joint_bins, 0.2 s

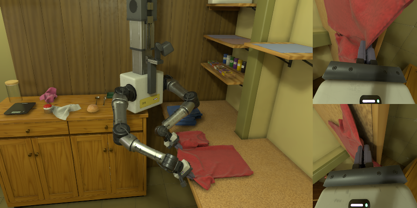R joints 70 40 -79 59 121 -49 -148, 704 -267 34, 36 66 -66, -38 -54 -75, 3. L joints 88 -14 -116 84 58 -102 57, 487 -103 34, 60 46 -65, -43 -50 -75, 3. Torso joints 412. Base. Camera 1279 -1131 891, -65 65 -39, 71 71 2

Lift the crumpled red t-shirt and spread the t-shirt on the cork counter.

125 128 130 124 131 122 121 6 125 125 127 125 127 128 129 12 128 128 128 128
